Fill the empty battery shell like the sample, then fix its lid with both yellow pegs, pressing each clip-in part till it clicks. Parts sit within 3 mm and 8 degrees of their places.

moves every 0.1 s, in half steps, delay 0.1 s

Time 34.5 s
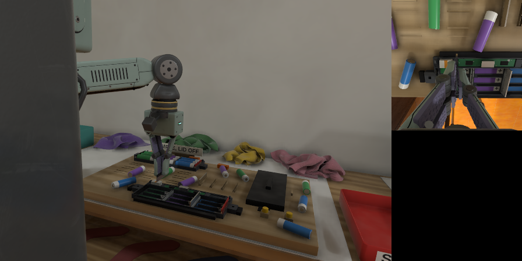C512 R478557406500600501594500466001e400510367

R446512477
R469514488
R488512496
R496506499
hold
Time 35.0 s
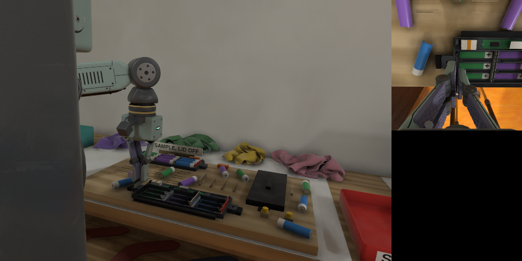C512 R468560402500600500594500465001e390513358

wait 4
R500508500
R500514500
R500522500
R502522501
R500518500
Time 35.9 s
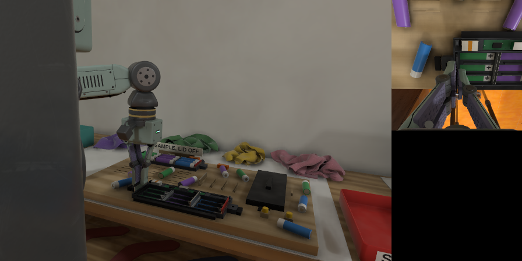C512 R468563402500600500594500465001e390514358

R500512500
R500506500
hold
hold
R500502500500500500510
R500502500500500500507
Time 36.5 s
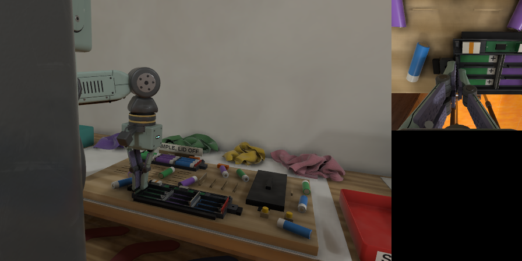C512 R468565402500600500594500465001e390516358

hold
hold
hold
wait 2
R500486500
R502470501500498500503
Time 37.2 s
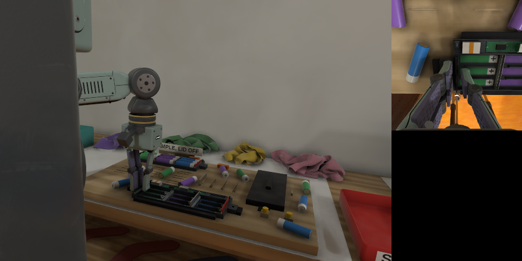C512 R468566402500600500594500465013e390516358

R509458505500482500503
R518460512500460500503
R527476517500438500503
R535490520500420500503
R539500521500412500503
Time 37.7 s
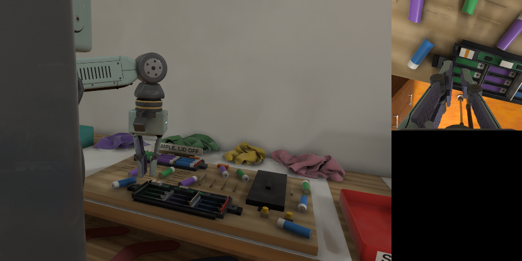C512 R473557404500600500600500499013e393510361

R541500525501408498503
R541500525501408498500
R541500525500406500500
R540500524500406500500
R541500525500406500500
